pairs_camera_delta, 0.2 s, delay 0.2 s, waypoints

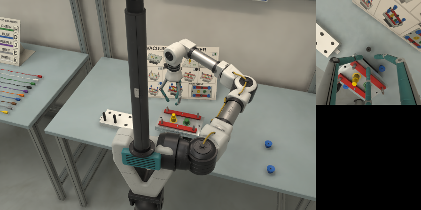R 82 -26 1660, 2 74 67, 100 1 -4, 43, tips 0 -27 200, 25 14 200, -25 14 199. Base. Camera 1246, -2 -73 -68

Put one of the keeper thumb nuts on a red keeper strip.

position x=-5 y=+7 z=+18 rotation rx=+0.2 ry=-6.9 rz=-6.2 grip=-6 thumb thumb_x=+0 thumb_y=+2 thumb_z=-1 index index_x=-4 index_y=-2 index_z=-1 middle middle_x=+4 middle_y=-2 middle_z=-1 | base forward=+0 left=+0 turn_left=+0.0
